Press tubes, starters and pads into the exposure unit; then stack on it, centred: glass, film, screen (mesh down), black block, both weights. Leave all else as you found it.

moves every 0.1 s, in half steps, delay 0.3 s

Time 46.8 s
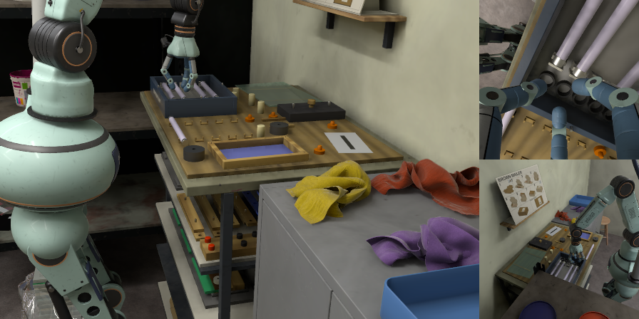C521 R460598649493600499596507528033t500476646i522513647m479513646e428472603

R510500395
R510500395
R510504395
R510510405
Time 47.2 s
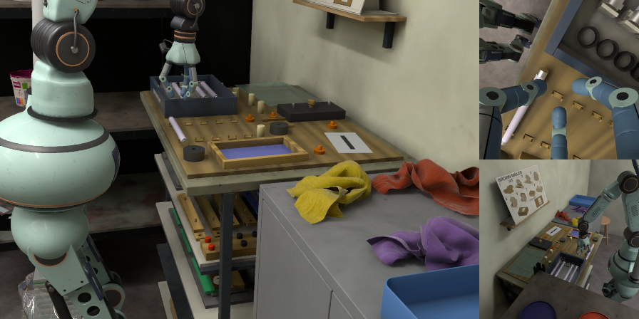C521 R462598626492600499595508529033t500476646i522513647m479513646e425468592

R507522436
R504530468497498500500
R503522490
R501508498
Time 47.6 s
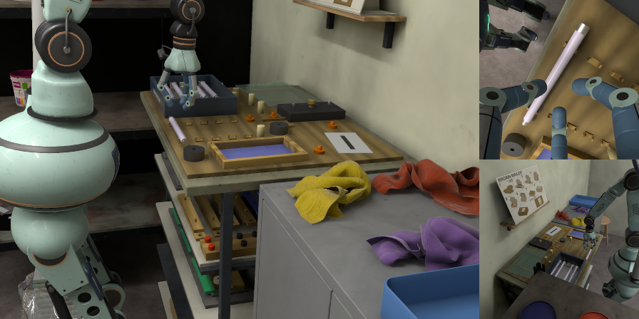C521 R464599604492600499595508529033t500476646i522513647m479513646e423466584

hold
hold
R502520501
R502542501498502499500
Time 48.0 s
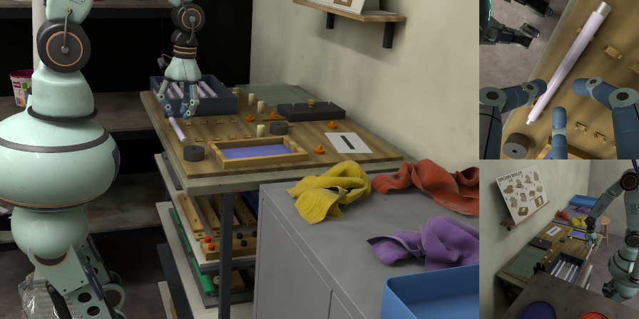C521 R465604600492600498595509530033t500476646i522513647m479513646e426468584

R502550501
R502542501500502500500
R500524500
R500508500500500500500
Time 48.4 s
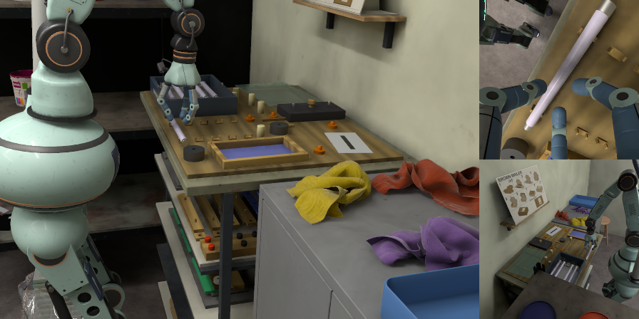C521 R464608600492600497595509529033t500476646i522513647m479513646e431469586

hold
hold
Rt500504500i495497499m504497500
hold
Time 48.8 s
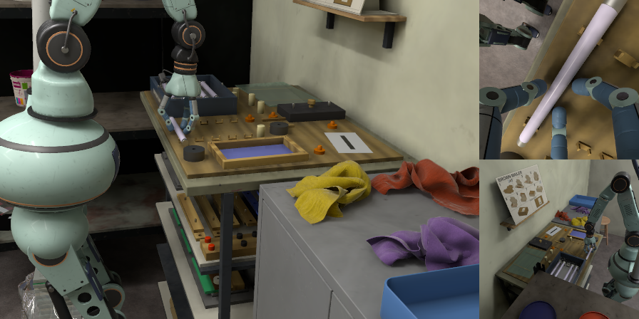C521 R465614600492600497595509528033t500476646i522513647m479513646e437472588

Rt500504500i495497500
Rt500504500i496498500m504498500
Rt500504500i496498500m504498500
Rt500499500i496497500m504498500
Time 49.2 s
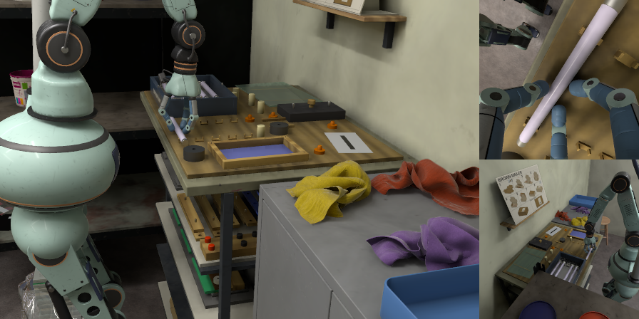C521 R465614600492600497595509528026t500479646i518511646m482510647e437472588

Ri496497500m505497500
Ri496497500m505497500
Ri495497500m505497500
Ri495497500m505497500
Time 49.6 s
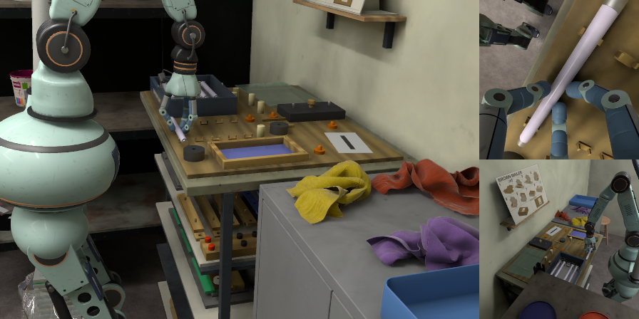C521 R465614600492600497595509528020t500480647i514509647m485509647e437472588

Ri495496499m505496499
Ri494496499m506496499
Ri494495499m506495499
Ri497497498m503497498
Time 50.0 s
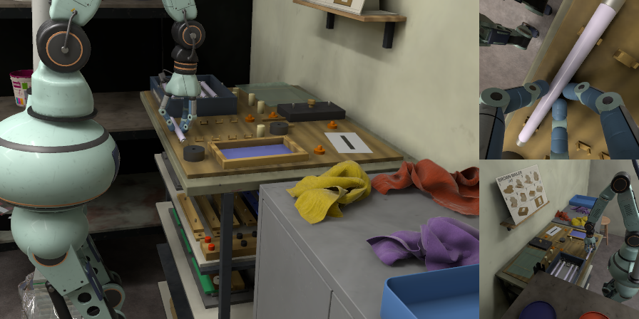C521 R465614600492600497595509528015t500478647i511507648m489507648e437472588

Rt500511495i486491490m514491490
Rt500521490i475485479m524484479
R497498500t500527485i470481472m530481472
R497480500
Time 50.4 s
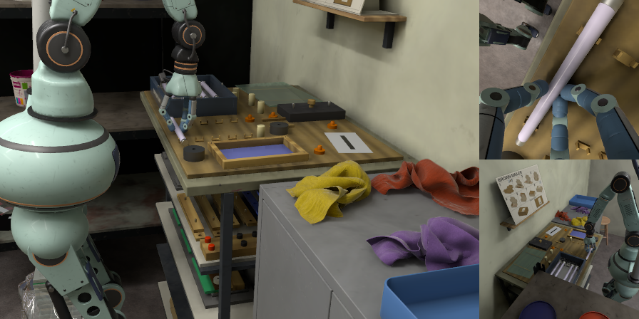C521 R465614600492600497595509529012t500478647i508506648m492506648e437472588

R499460502t500522488i474483477m526483477
R501436513t500518491i478486483m522486483
R500422530t500514493i483488487m517488487
R501442560501500498500t500510496i488491492m512491492
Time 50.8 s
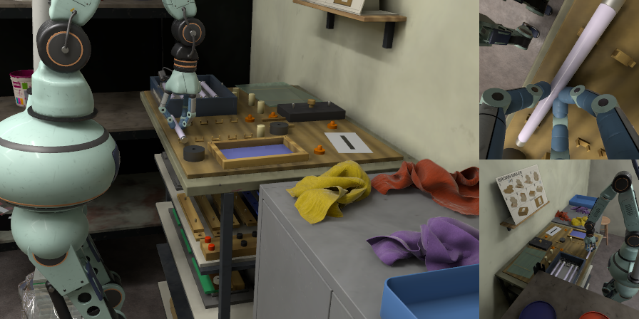C521 R465611600492600497595509529006t500481645i505505645m495505645e435471588

R501470587t500505498i493494495m507494495
R501492600501500498500t500504499i495496497m505496497
R502500603501500498500
R500502604502500497500
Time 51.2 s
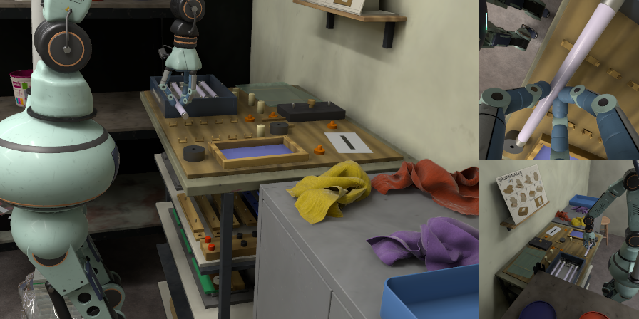C521 R465598609493600497596507528007t500480646i505504646m494505646e423467585

R500502602502500497500
R500502604502500497500
R502502606
R500502604504500498500
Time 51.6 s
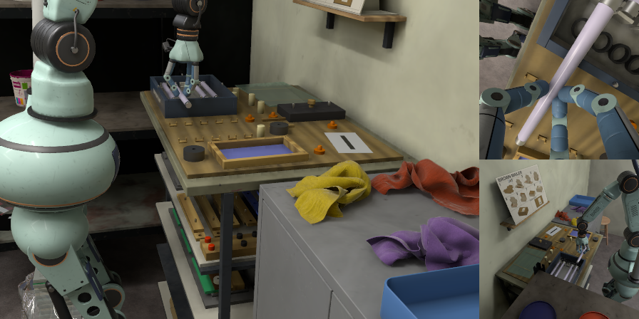C521 R465597631495600497596506529008t500479647i506504646m494504646e426469593

R500504604
R500504602502498497500
R502502603502498497500
R502500603502500497500
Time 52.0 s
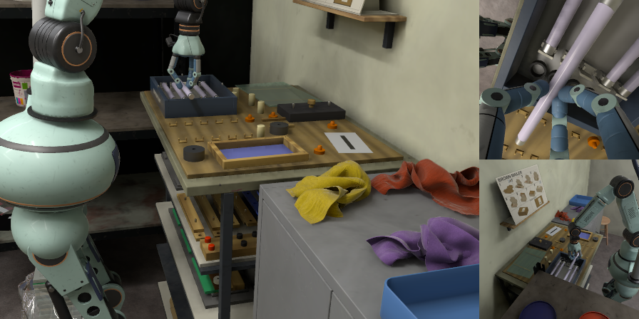C521 R465597654497600498596504528008t500479647i506504646m494504646e429473604

R500502594502500497500
R500504574
R501504550
R501502523503500500500
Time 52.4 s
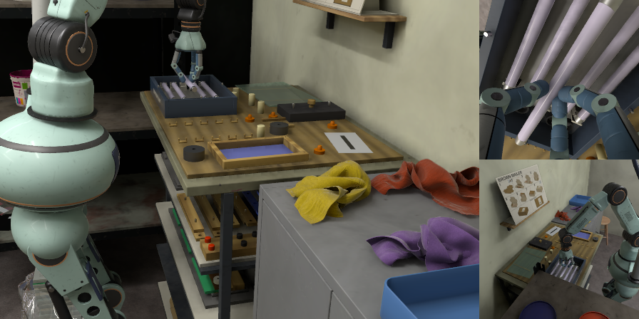C521 R465597676499600499596501529008t500479647i506504646m494504646e431480617

hold
hold
R500500500
hold
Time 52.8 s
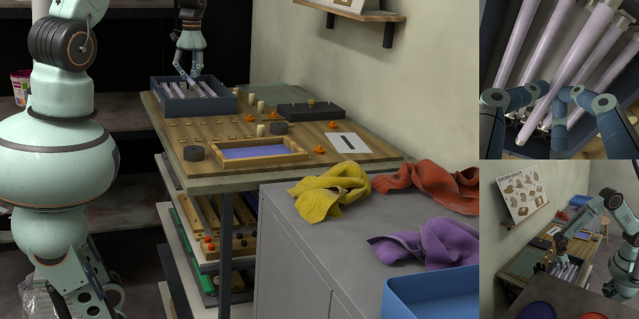C521 R465598686500600499596501529008t500479647i506504646m494504646e432484624

R502508501
R500520503501502498500
R500530503
R502532501
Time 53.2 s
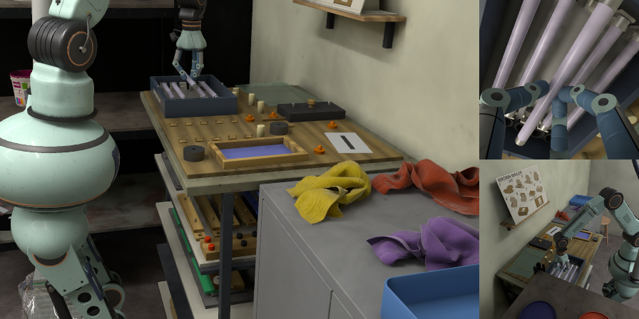C521 R465598686500600500596500529008t500479647i506504646m494504646e432484624

R501528498
R501520496
R502516494
R501518496
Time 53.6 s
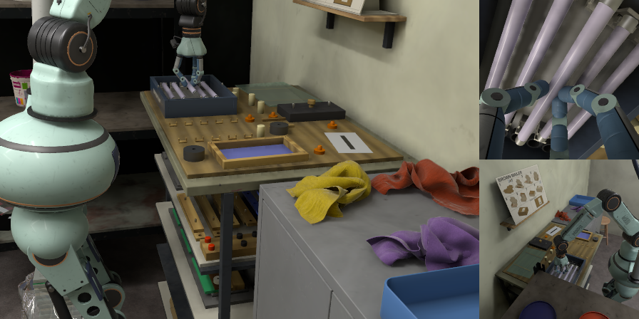C521 R465605686500600500596500528008t500479647i506504646m494504646e433487626

R500520500
R500520500
R500520500
Rt500507497i493495496m507495496
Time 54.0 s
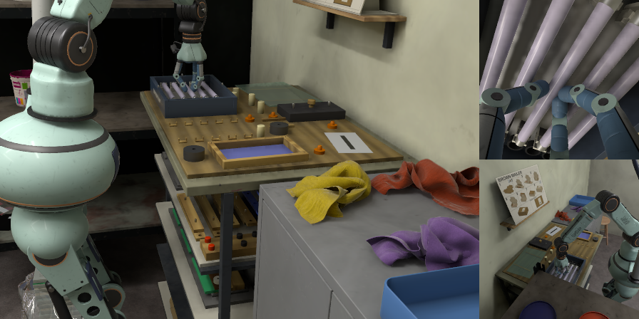C521 R465608685500600500596500528008t500479647i506504646m494504646e435488627

Rt500508497i492494495m508494495
Rt500510496i491493494m509493494
Ri490493494m510493494
R500502500i492494495m508494495
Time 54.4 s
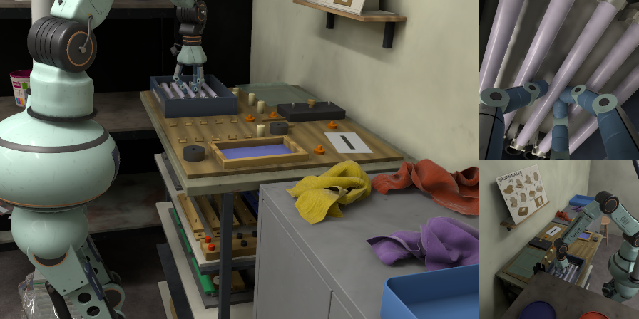C521 R466610685500600501596500528009t500478647i506505646m494505646e435489628

R500496500t500504498i501499498m498499498
R500488500t500499499i511505500m488505500
R500480500t500498500i515507501m485507501
R504462501500496500500t500498500i516507501m484507501
R513446499499490502500i509504501m491504501
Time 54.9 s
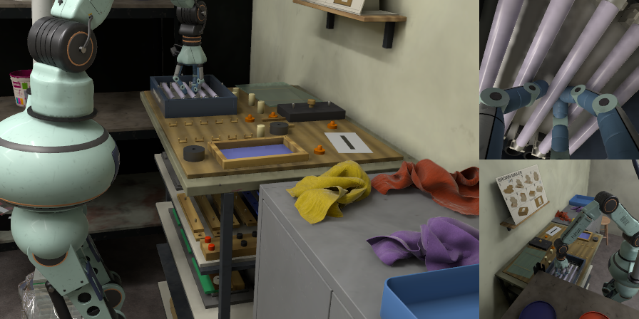C521 R465610685500600500596500528010t500478647i506505646m494505646e435489628

R524450498498480506500i503502500m497501500
R534474495497472510500
R542492496497466510500
R544496495499464512500
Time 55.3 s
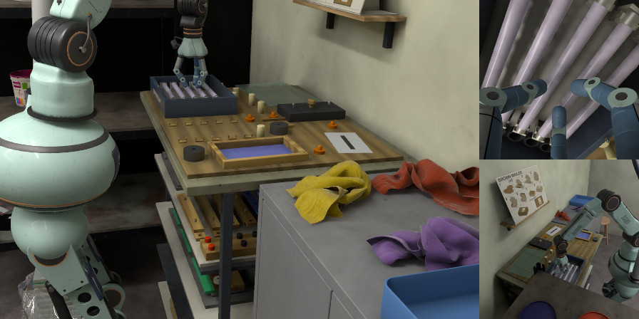C521 R467602685500600500595500532033t500476646i521512646m479512646e434486625

R544496495499464512500
R544494495502464511500
R544496495502464511500
R544496495502464511500
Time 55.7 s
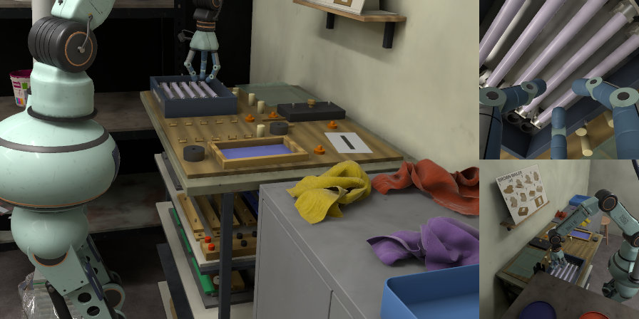C521 R475598684492600498584508554034t500475647i522513646m479512646e439489625

R544496495502464511500
R544494495503464512500
R544496495503466512500
R544496495505466514500
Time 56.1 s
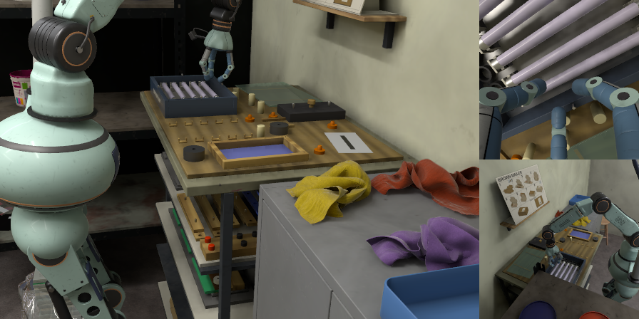C521 R484597683484599496565514574034t500475647i522513646m479512646e446495626

R544498495506464512500
R542502494506464512500
R534514495505472511500
R521532498502484507500
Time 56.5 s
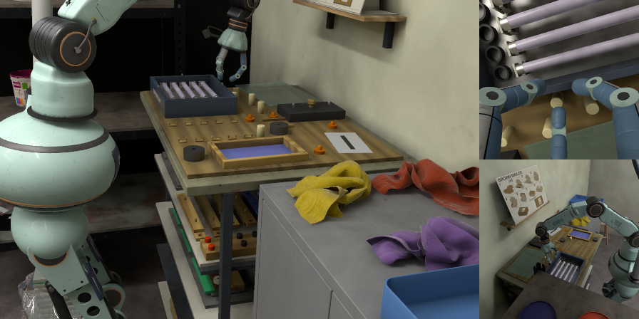C521 R493596682476597493542517589034t500475647i522513646m479512646e453502627

R508534499
R503518500500498500500
R500502500
hold
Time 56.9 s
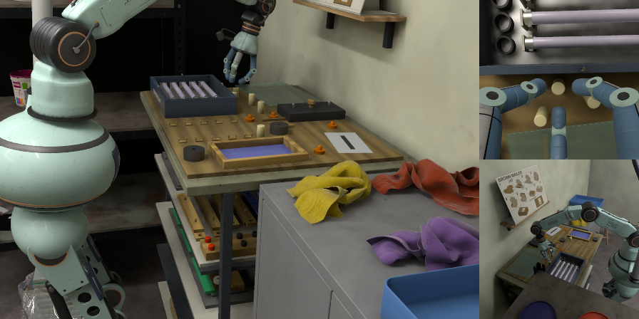C521 R500599681470595491522516596034t500475647i522513646m479512646e460512629

hold
R502518501t500503499i497498499m503499499
R503534500503500500500t500509497i490494496m510495496
R503542500t500504499i496497499m504498499
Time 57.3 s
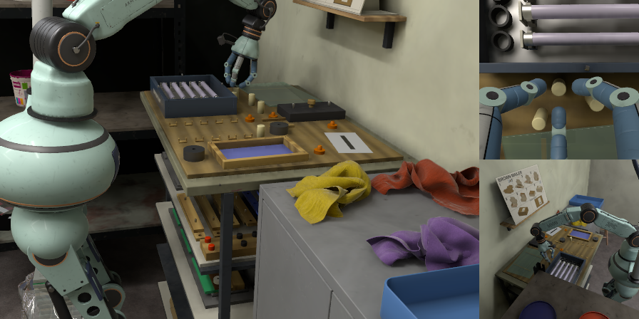C521 R501601681470595491521516597034t500475647i522513646m479512646e460513630

R501536498t500509497i489493495m510494496
R500522500t500495502i505503503m495503503
hold
Rt500493502i507504503m493504503
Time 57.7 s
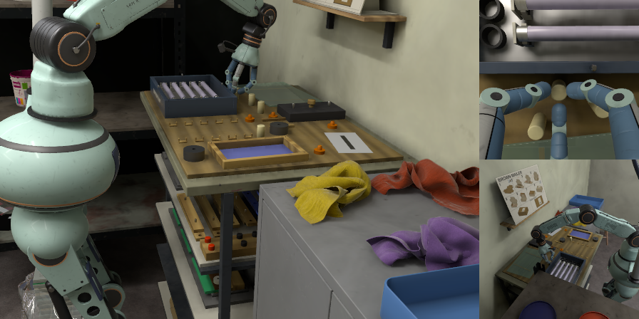C521 R501608681470595492521515597020t500481645i515509644m485509644e461515630

R500502500t500497501
Rt500504500i496498500m504498500
Rm504498500
Rt500505500m504498500
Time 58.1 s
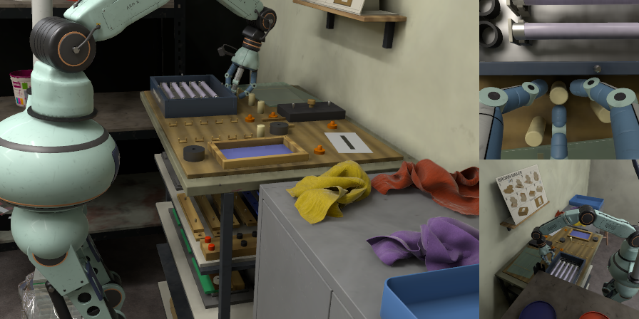C521 R501610681470595492521515597030t500476647i520512647m481511646e462517630

Rt500505500i495497500m504497500
Rt500505500i495497500m504497500
Rt500501500i498498500m504497500
Rt500501500m501500500
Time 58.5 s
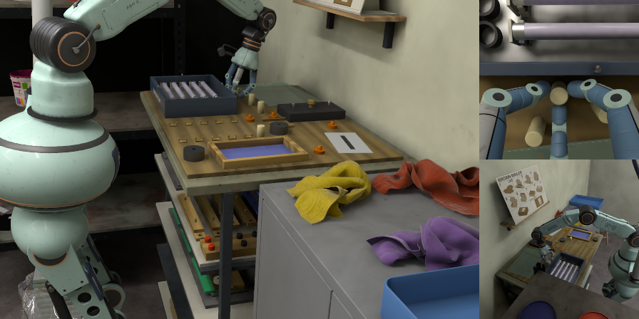C521 R501610681471595492521515597022t500481647i516510647m484510646e462516630

Rt500507497i491495495m507496496
Rt500513494i485491491m513493492
Rt500516492i481489488m517490489
R500498500t500513494i484490491m514492492
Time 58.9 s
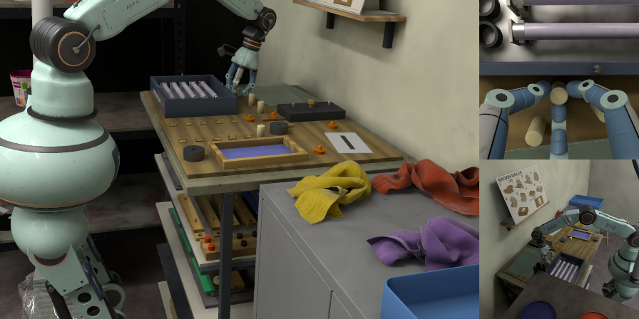C521 R501610681471595492521515597019t500482647i515509648m486508647e462516630

R500482500t500510495i487491493m511494494
R500462500i488491493
R496438495500502500500
R492424487498506499500
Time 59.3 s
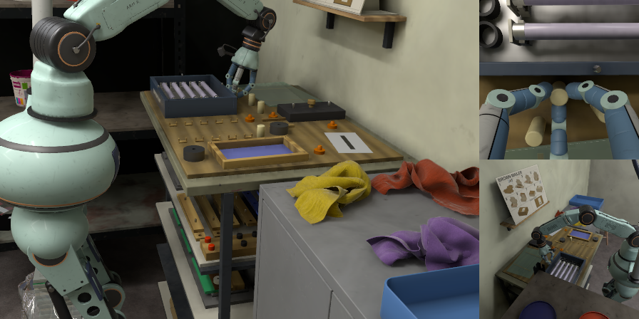C521 R501609681471595492521515597015t500484646i514509646m487507646e462516630

R476432465500514497500
R458454442499522494500
R450478426500528493500t500511495i487490492m512493493
R446496421500530493500t500512494i485489491m514492492
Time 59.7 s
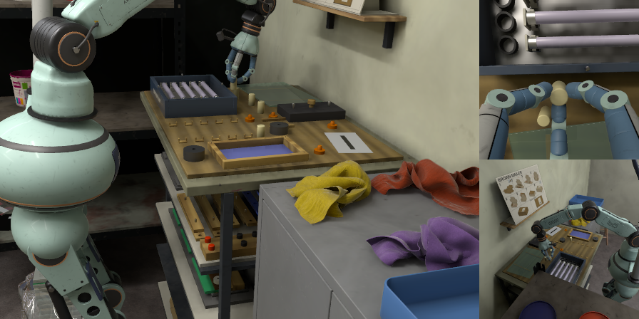C521 R500598679471595492523515596016t500483646i514509647m487507646e459509628

R447504424500530493500t500514493i483488490m515492491
R450506429499528494500i483488489m516491490
R463510446500520497500
R478512466501512498500t500512494i485489491m513493492
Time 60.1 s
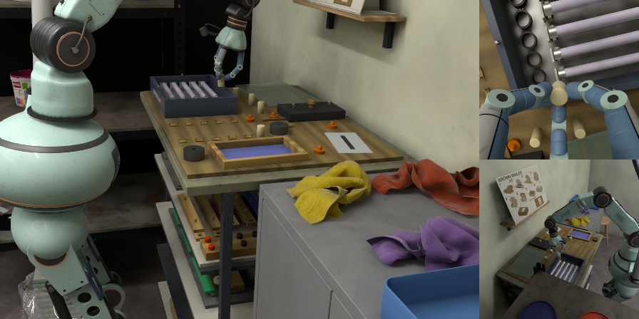C521 R489592663476597499544512589016t500483646i514509647m487507646e450490615

R491508486500506500500t500511495i487490493m511494494
Rt500510495i488491493
hold
hold
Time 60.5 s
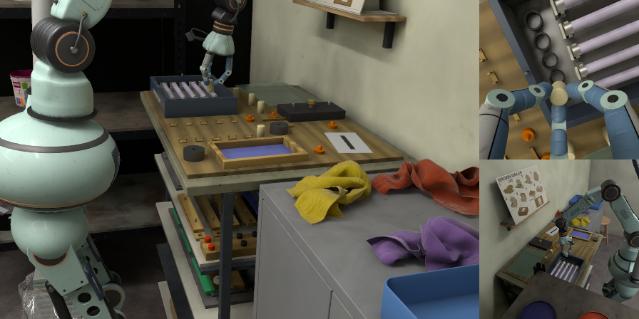C521 R482594653479598503556510582015t500483646i514508646m487507646e443481607

R502510501501498506500
R503522500502498511500
R503536500
R503542500500500503500
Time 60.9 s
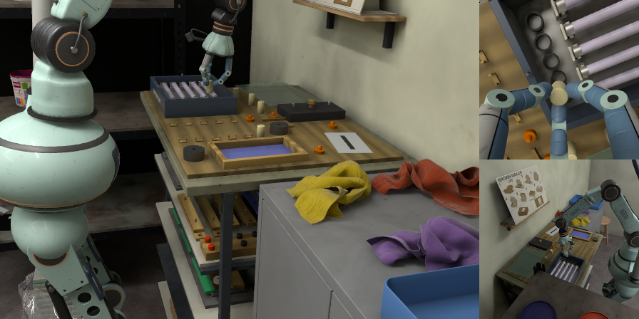C521 R482595653478598503556510582016t500483646i514508647m488507646e443481607

R500536500
R500528500
R500520500
R500516500
